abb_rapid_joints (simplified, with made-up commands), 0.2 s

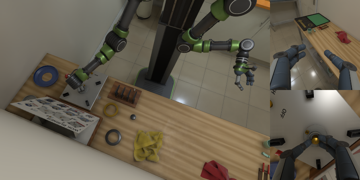R joints 27 28 55 -36 -98 -68, 520 -509 89, 2 1 -100, 75 66 2, 19, tips 0 -18 145, 12 17 146, -12 18 146. L joints 94 -26 137 65 -99 43, 240 516 310, 53 63 -57, 76 -65 0, 50, tips 0 34 145, 12 -33 147, -12 -33 147. Torso joints 814. Base. Camera 864 -29 1190, -38 -9 -92, -32 95 4
T_ROB_R: MoveAbsJ [26.5,27.9,55.3,-36.1,-98.2,-67.8], v10, fine, tool0;
T_ROB_R: g_MoveTo 18.7;
T_ROB_R: Set_thumb [0.0,-18.2,144.7];
T_ROB_R: Set_index [11.5,17.2,146.2];
T_ROB_R: Set_middle [-11.5,18.0,146.1];
T_ROB_L: MoveAbsJ [93.9,-26.1,136.7,65.3,-98.7,42.8], v10, fine, tool0;
T_ROB_L: g_MoveTo 49.6;
T_ROB_L: Set_thumb [0.0,33.8,145.2];
T_ROB_L: Set_index [11.5,-32.9,146.7];
T_ROB_L: Set_middle [-11.5,-32.9,146.7];
Set_torso [814.3];
Set_base [0.0,0.0,0.0];

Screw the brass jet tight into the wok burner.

T_ROB_R: MoveAbsJ [26.1,18.8,69.4,-38.9,-77.7,-101.1], v300, fine, tool0;
T_ROB_R: g_MoveTo 19.1;
T_ROB_R: Set_thumb [0.0,-18.6,144.8];
T_ROB_R: Set_index [11.5,18.0,146.5];
T_ROB_R: Set_middle [-11.5,17.8,145.9];
T_ROB_L: g_MoveTo 49.7;
T_ROB_L: Set_thumb [0.0,33.7,145.3];
T_ROB_L: Set_index [11.5,-32.5,146.1];
T_ROB_L: Set_middle [-11.5,-32.5,146.1];
Set_base [0.0,0.2,0.0];
